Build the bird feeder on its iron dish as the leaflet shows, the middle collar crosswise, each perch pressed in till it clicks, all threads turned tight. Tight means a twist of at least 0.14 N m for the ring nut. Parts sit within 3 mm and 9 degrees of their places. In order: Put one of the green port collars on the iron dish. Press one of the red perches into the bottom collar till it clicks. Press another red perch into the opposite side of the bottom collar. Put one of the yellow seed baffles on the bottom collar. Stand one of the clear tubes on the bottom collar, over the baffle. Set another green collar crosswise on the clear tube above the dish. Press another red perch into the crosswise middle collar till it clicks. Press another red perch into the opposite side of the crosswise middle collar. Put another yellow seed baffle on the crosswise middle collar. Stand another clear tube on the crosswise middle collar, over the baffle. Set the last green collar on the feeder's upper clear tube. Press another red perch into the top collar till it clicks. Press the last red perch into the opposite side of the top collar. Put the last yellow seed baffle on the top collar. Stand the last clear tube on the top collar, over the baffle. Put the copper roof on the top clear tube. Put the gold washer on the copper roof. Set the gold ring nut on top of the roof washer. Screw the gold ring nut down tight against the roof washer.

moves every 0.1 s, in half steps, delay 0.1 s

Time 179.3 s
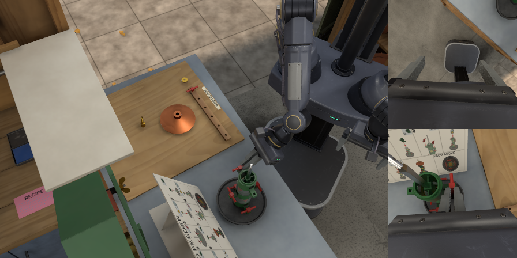C559 R537780386441577475461500592006e569680457 L618754380500600500415500553110e679668421

hold
hold
hold
R501498502
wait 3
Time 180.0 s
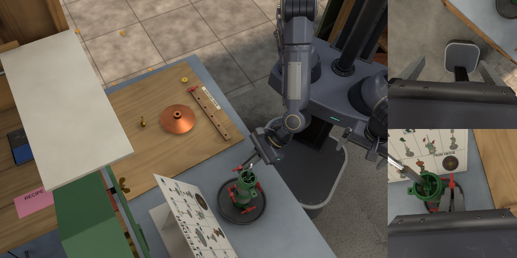C559 R537780386442577475461500592006e569679457 L618754380500600500415500553110e679668421

R501498502500500500510
R501498502500500500506
hold
hold
hold
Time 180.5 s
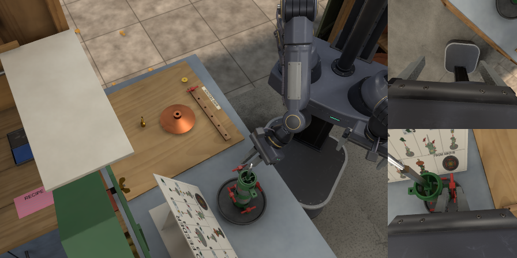C559 R537779386442577475461500592016e569679457 L618754380500600500415500553110e679668421

hold
R501498504
R508490505
R516478509
R525464521
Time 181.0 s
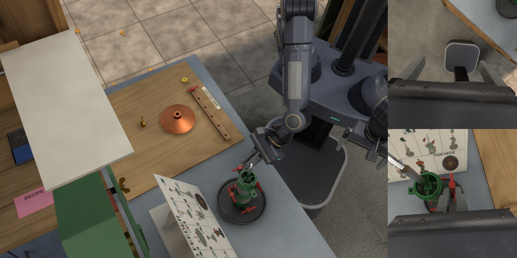C559 R538779386442577475461500592012e569679457 L618754380500600500415500553110e679668421

R531454535
R523464555501498497500
R508482572502498495500
R489508583505498490500
